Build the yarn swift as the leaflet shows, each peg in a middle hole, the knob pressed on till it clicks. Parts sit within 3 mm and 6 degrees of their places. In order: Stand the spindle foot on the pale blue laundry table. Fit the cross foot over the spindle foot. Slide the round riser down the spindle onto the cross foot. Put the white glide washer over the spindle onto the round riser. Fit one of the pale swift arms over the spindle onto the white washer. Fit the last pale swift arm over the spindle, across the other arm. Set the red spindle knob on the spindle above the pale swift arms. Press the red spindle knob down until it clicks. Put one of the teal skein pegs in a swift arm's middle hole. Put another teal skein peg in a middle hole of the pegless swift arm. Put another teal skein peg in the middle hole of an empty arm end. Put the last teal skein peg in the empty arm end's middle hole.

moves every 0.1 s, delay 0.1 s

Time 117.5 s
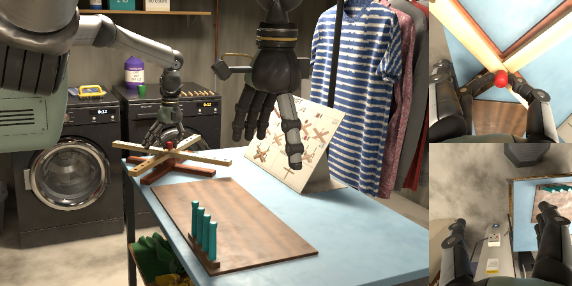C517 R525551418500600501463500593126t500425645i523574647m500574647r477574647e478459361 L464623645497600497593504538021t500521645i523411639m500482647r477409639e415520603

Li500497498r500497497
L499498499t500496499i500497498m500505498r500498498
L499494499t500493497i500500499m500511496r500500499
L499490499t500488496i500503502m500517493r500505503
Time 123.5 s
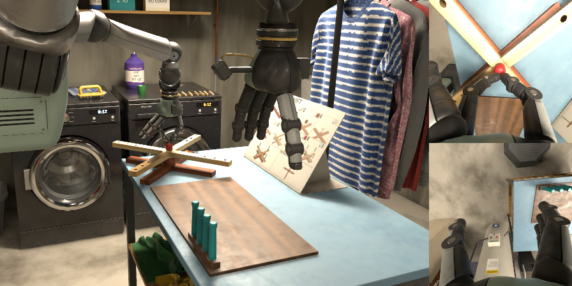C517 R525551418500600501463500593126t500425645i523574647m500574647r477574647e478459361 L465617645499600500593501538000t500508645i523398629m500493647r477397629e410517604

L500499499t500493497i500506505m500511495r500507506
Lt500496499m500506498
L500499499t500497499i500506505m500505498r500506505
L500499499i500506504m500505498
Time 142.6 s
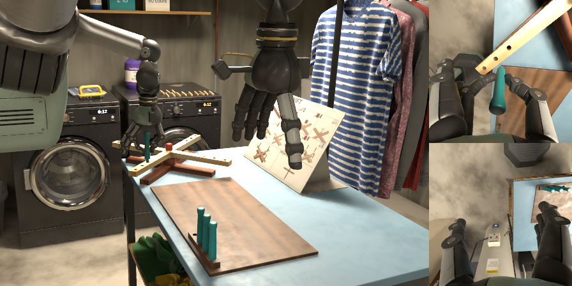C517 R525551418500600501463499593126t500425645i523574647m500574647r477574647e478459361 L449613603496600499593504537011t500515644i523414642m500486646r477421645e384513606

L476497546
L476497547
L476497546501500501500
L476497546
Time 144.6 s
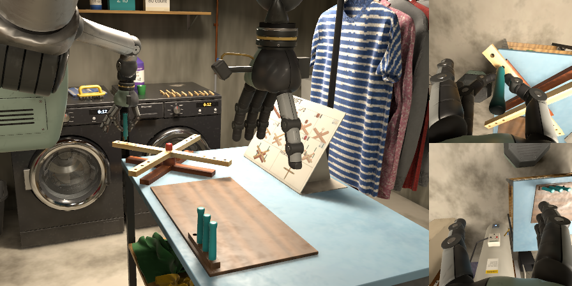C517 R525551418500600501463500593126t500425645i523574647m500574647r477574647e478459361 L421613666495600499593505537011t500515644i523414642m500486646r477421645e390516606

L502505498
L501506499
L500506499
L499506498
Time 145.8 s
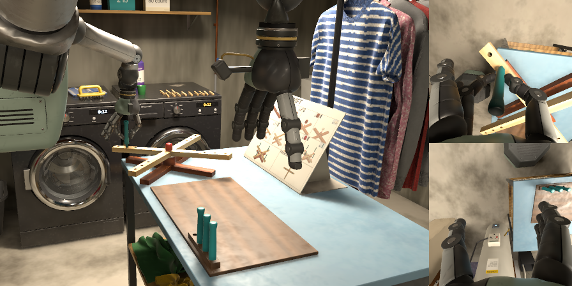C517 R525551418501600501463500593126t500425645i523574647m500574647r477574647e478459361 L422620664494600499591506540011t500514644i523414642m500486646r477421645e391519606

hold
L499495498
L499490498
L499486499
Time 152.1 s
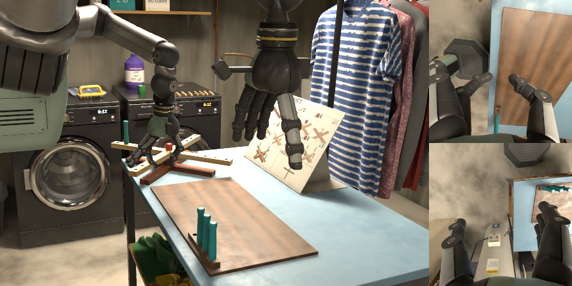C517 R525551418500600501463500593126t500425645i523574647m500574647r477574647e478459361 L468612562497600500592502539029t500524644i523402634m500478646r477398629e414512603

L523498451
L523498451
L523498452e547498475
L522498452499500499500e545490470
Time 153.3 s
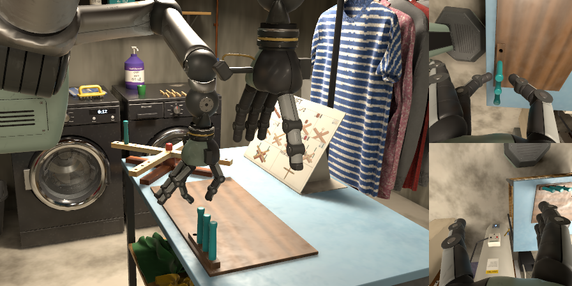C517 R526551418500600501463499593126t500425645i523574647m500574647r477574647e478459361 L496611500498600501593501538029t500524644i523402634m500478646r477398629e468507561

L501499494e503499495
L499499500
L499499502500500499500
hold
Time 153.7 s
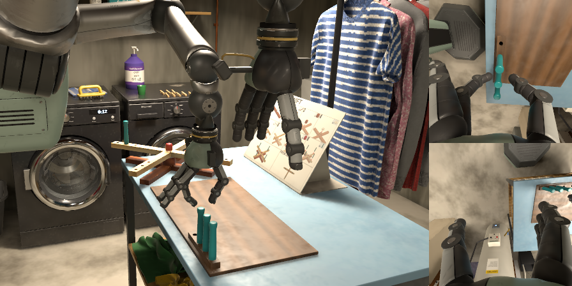C517 R525551418501600501463499593126t500425645i523574647m500574647r477574647e478459361 L497611497499600500593501538029t500524644i523402634m500478646r477398629e470506556

hold
hold
hold
L498500502
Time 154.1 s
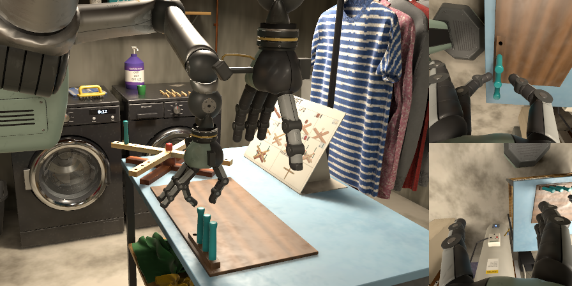C517 R526551418500600501463499593126t500425645i523574647m500574647r477574647e478459361 L497611497499600501593500538029t500524644i523402634m500478646r477398629e470506556

hold
L498500501
hold
hold
L496508501
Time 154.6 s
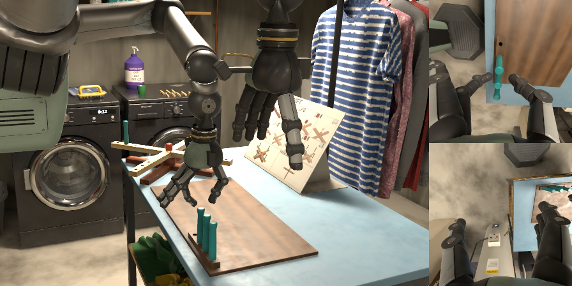C517 R526551418500600501463499593126t500425645i523574647m500574647r477574647e478459361 L497611497499600501593500538029t500524644i523402634m500478646r477398629e470506557

L495518501
L496526501499500500500
L498529501
L499530501
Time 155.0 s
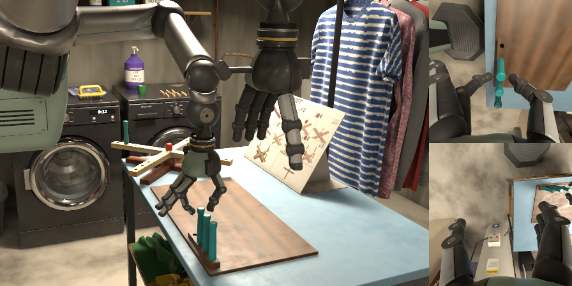C517 R526551418500600501463499593126t500425645i523574647m500574647r477574647e478459361 L496618498499600500593501538029t500524644i523402634m500478646r477398629e471511557

L499527501
L498520501
L499512501
hold
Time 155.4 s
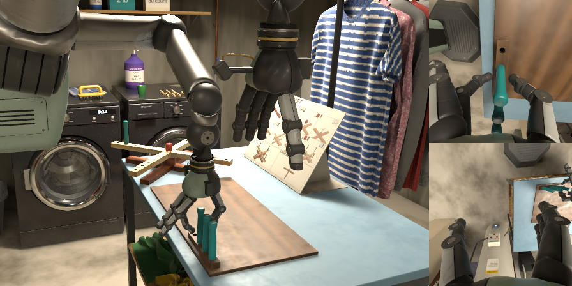C517 R526551418500600501463499593126t500425645i523574647m500574647r477574647e478459361 L496630498499600500593501538029t500524644i523402634m500478646r477398629e472520555

hold
L499499500
hold
Lm500501500
Lt500496500m500504500
hold
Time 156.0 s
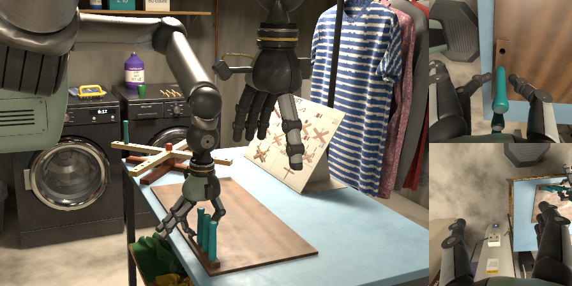C517 R526551418500600501463499593126t500425645i523574647m500574647r477574647e478459361 L496631498499600500593501538028t500524644i523402634m500479646r477398629e472520555

Lm500504500
Lt500497500m500504500
Lt500497500m500504500
Lt500497500m500504500
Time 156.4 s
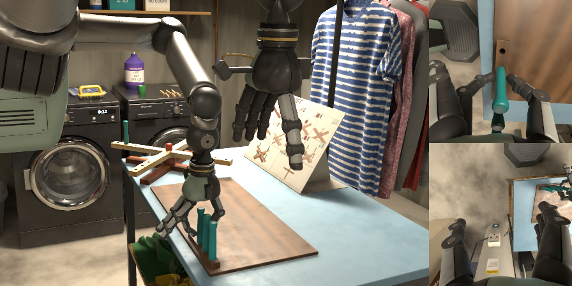C517 R526551418500600501463499593126t500425645i523574647m500574647r477574647e478459361 L496631498499600500593501538020t500520644i523402634m500483646r477398629e472520555

Lt500497500m500504500
Lt500497501m500505500
Lt500497499m500507497r500501501
Lt500488495i500498498m500519491r500505504
Lt500480491i500501501m500530483r500506505
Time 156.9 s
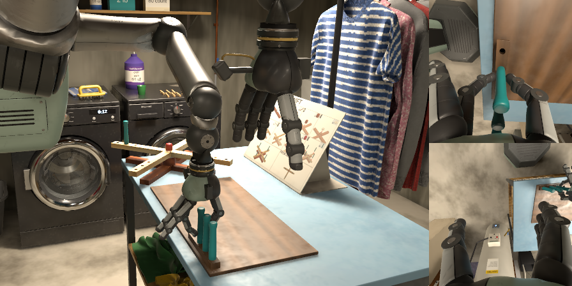C517 R526551418500600501463499593126t500425645i523574647m500574647r477574647e478459361 L496631498499600500593501538014t500518645i523402634m500486647r477398629e472520555

L498498501t500478489i500504503m500531482r500506505
L498491500t500478489i500505504m500532481r500506505
L498484502i500505504r500506505
L491482515i500505503m500533481r500507505
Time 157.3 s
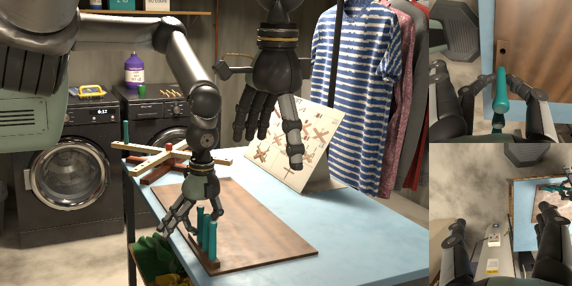C517 R526551418500600501463499593126t500425645i523574647m500574647r477574647e478459361 L496630498499600500593501538011t500516644i523406637m500487646r477404635e471519556

L484484529t500481491m500530484r500507504e485485525
L479487539500500501500t500487495i500504502m500521490r500507504e479486532
L476491545t500491497i500506504m500516494r500507504e474487536
L474493547i500507504m500517493r500507504
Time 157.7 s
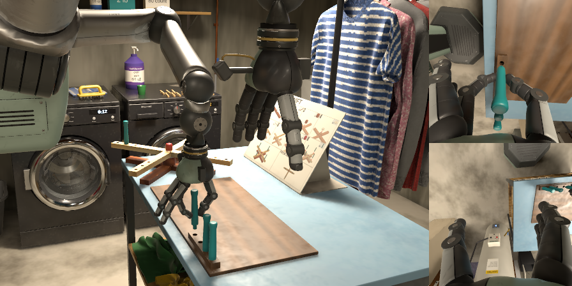C517 R526551418500600501463499593126t500425645i523574647m500574647r477574647e478459361 L491623508499600500593501538011t500516644i523412640m500487646r477413640e465513566

L475494547t500490496r500507504
L474495547500500501500i500501500
L475495546i500501500
L475495546500501501500
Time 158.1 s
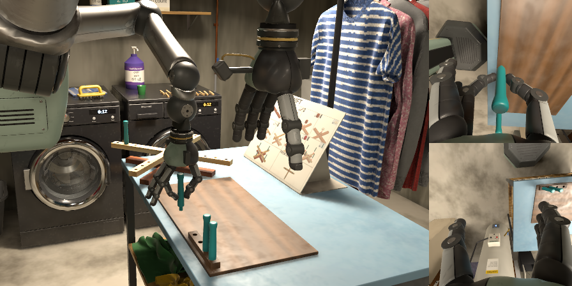C517 R526551418500600501463499593126t500425645i523574647m500574647r477574647e478459361 L481620529498600500593502538012t500517644i523418644m500487646r477420644e450509584

L474495547i500503501
L474494547500500501500e452504525
L474495547i500503501
L474495547t500488496m500519492
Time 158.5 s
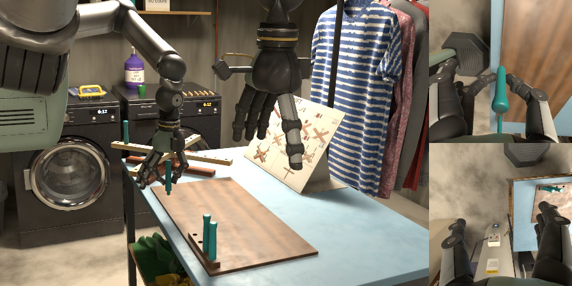C517 R526551418500600501463499593126t500425645i523574647m500574647r477574647e478459361 L471618550497600499593503537012t500517644i523420644m500487646r477421645e430508597

L474494546501500501500t500487495m500521491
L475494546
L475495546500500501500
L474495546t500486494m500522489
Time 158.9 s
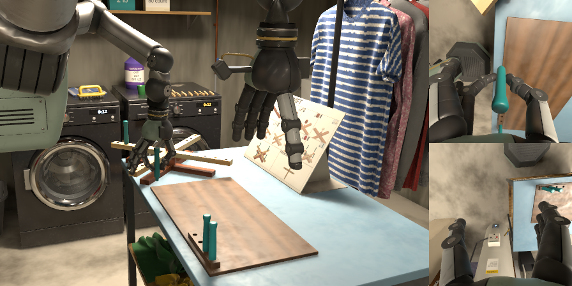C517 R525551418500600501463499593126t500425645i523574647m500574647r477574647e478459361 L460616571496600499593504537012t500516644i523422645m500487646r477421645e407509605

L474494546501499501500t500483492m500526486e462502501
L475494545501500501500t500481491m500529484
L477495542500500501500t500478489m500532481
L481496533t500476488m500535478
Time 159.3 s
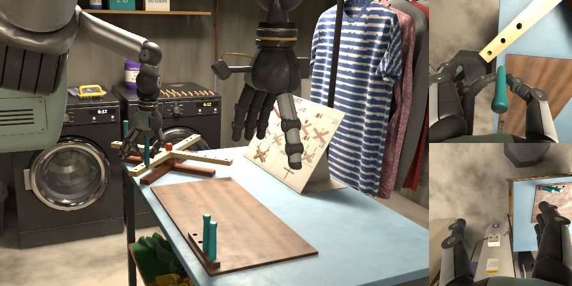C517 R525551418500600501463499593126t500425645i523574647m500574647r477574647e478459361 L450614592495600499593505537011t500516644i523422645m500487646r477421645e389511606

L487497522t500479490i500501500m500532481
L493498511501500501500t500482491i500501501m500529484r500501500
L498498503t500488495i500503501m500521490r500502500
Lt500490497i500502501m500516493
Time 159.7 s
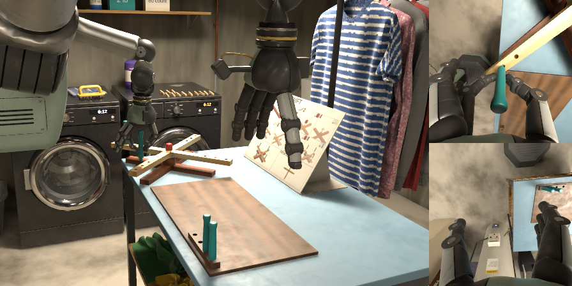C517 R525551418501600501463500593126t500425645i523574647m500574647r477574647e478459361 L445613603494600498593506537011t500516644i523423645m500487646r477421645e381514605

Li500501500r500501500
Lt500490496i500499500
hold
hold
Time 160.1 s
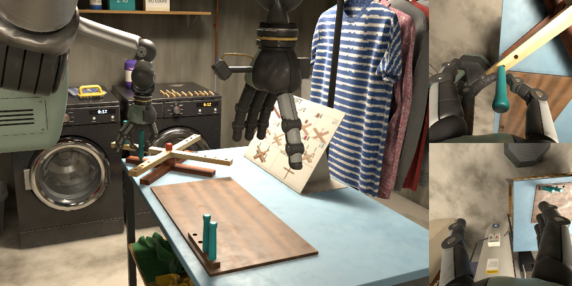C517 R525551418500600501463500593126t500425645i523574647m500574647r477574647e478459361 L445613603494600499593506537012t500517645i523424646m500487646r477423645e382514605

L500499498
hold
hold
hold
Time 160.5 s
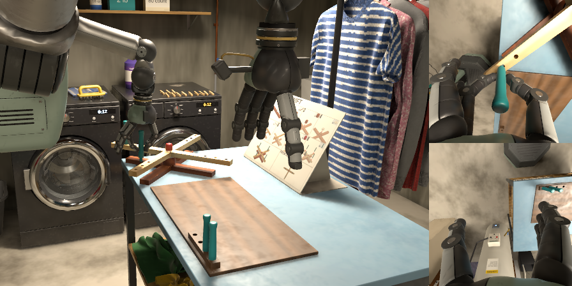C517 R525551418500600501463500593126t500425645i523574647m500574647r477574647e478459361 L445613603494600499593506537012t500517644i523423646m500487646r477423645e382513605

L501500497501500498500
L502502496501500496500
L501504497501500497500
L499506498
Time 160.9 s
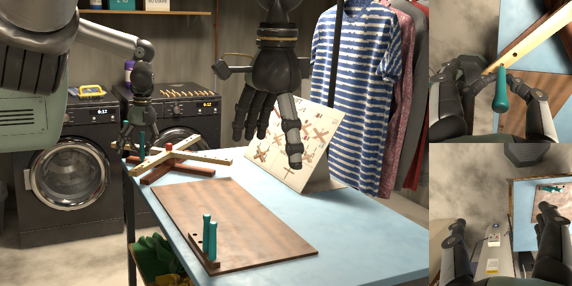C517 R525551418500600501463500593126t500425645i523574647m500574647r477574647e478459361 L446614602497600500593503537012t500517644i523423646m500487646r477423645e380514605

L499507499
L500507499
L499506499
L499506499
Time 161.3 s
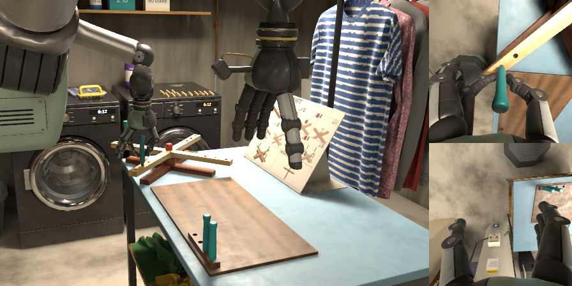C517 R525551418500600501463500593126t500425645i523574647m500574647r477574647e478459361 L446617602498600500593502537012t500517644i523423646m500487646r477423645e381515605

L500506499500499500500
Re501500501 L502506499500498500500e505504501
hold
L500501498
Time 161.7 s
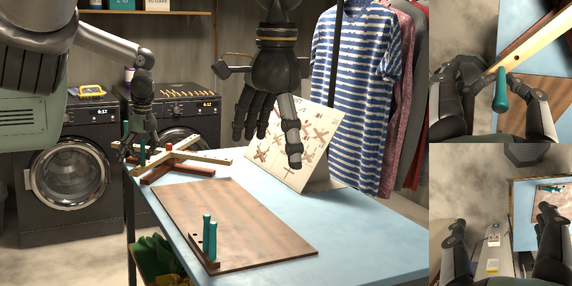C517 R525551418501600501463500593126t500425645i523574647m500574647r477574647e478459361 L446620602497600500592502539012t500517644i523423646m500487646r477423645e382516606

hold
L499499499
Lt500492497i500499500m500512495
Lt500497499i500499500m500504499
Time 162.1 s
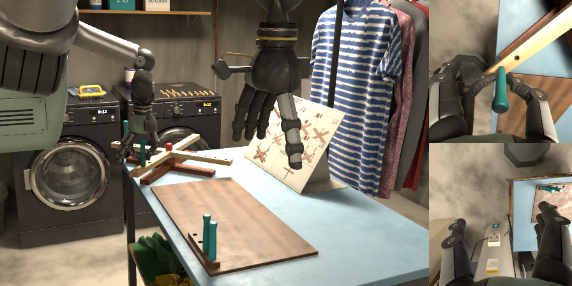C517 R525551418500600501463500593126t500425645i523574647m500574647r477574647e478459361 L446620601498600500592502539012t500517644i523423646m500487646r477423645e382516606

Lt500501500i500501500m500499500
Li500501500
Lt500501500
Lt500501500m500500499
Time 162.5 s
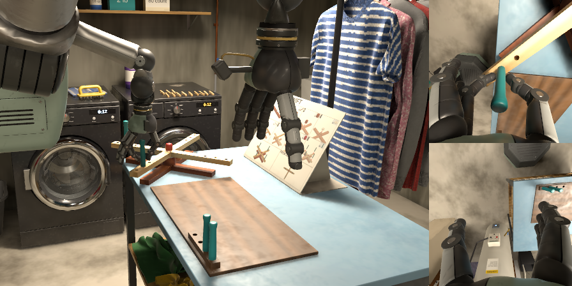C517 R525551418500600501463500593126t500425645i523574647m500574647r477574647e478459361 L446620601498600500592502539016t500518644i523424646m500485647r477423645e382516606

Lt500503500i500498499m500497500r500498499
Lt500507500i500490495m500492500r500490495
Li500486493m500493500r500486493
Lt500504500i500486492r500482490
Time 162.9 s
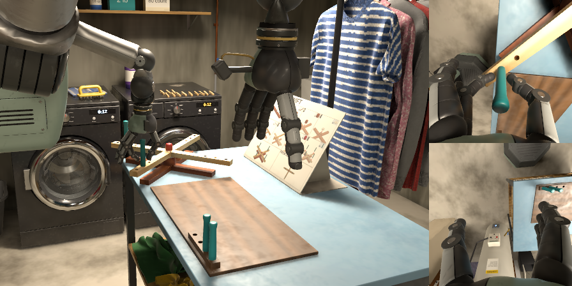C517 R525551418500600501463500593126t500425645i523574647m500574647r477574647e478459361 L446620601498600500592502539023t500522645i523419644m500481646r477418643e382516606

L499498498t500501500i500487491r500484489
L501490495i500488491r500489491
L504483490i500490492
L512484475i500493495r500493494
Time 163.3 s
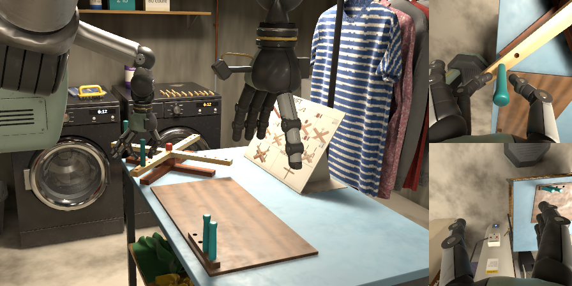C517 R525551418500600501463500593126t500425645i523574647m500574647r477574647e478459361 L447618600498600500592502539029t500524645i523403633m500478646r477403634e382516606

L521490460i500496497
L525494453
L525496450500501499500r500498498e542491500
L525497450e545491498
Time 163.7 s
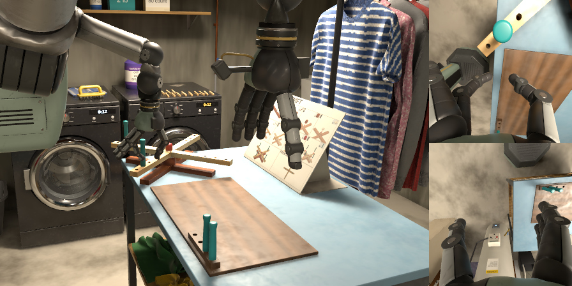C517 R525551418500600501463500593126t500425645i523574647m500574647r477574647e478459361 L455614583498600500592502539029t500524645i523397629m500478646r477397628e392513606

L524497452e548494495
L523498451e550496492
L524498451e551495489
L524498451e552496485
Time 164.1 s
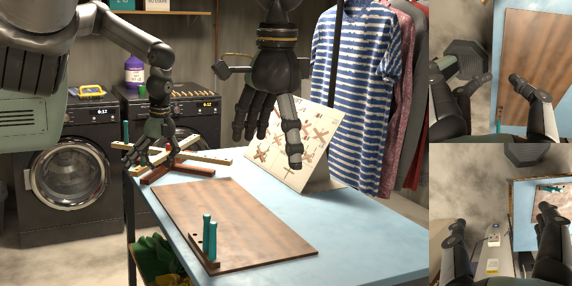C517 R525551418500600501463500593126t500425645i523574647m500574647r477574647e478459361 L465613561498600501592501538029t500524645i523397629m500478646r477397629e413510603

L525498451e552499481
L524498452e550498478
L524497452499500499500
L523497452
